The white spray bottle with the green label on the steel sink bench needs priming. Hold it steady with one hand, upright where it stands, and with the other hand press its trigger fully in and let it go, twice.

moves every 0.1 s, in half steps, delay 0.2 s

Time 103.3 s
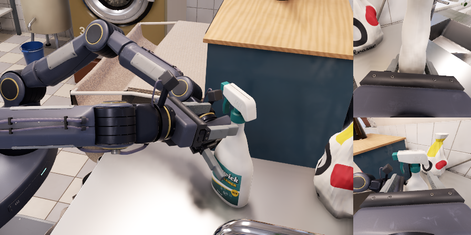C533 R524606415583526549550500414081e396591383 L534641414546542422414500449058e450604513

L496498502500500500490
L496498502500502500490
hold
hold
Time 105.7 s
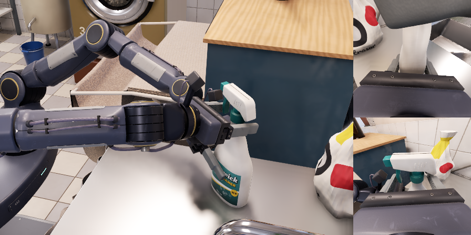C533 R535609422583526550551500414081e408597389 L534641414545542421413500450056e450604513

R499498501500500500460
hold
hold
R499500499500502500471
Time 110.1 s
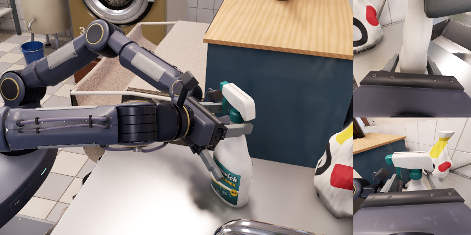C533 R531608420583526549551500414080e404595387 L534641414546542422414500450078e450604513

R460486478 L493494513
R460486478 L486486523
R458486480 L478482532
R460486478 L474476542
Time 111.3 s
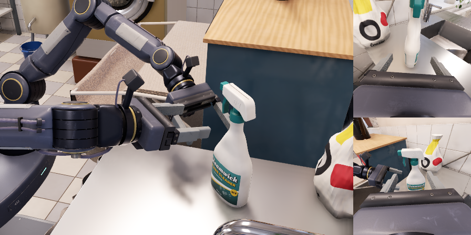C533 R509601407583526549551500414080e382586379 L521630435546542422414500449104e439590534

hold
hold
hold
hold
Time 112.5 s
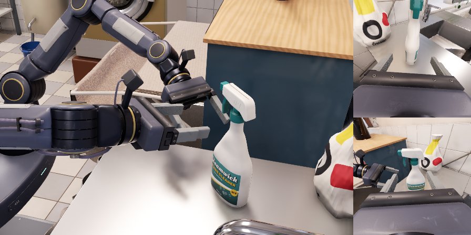C533 R509601407583526549551500414080e382586379 L519628439546542422414500449104e437588538

hold
hold
hold
hold
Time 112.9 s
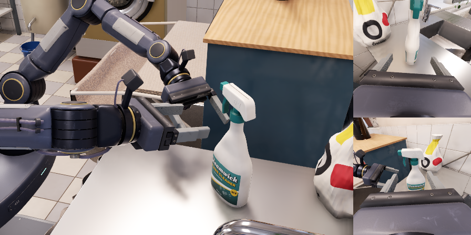C533 R509601407583526549551500414080e382586379 L519628439546542422414500449104e437588538

done
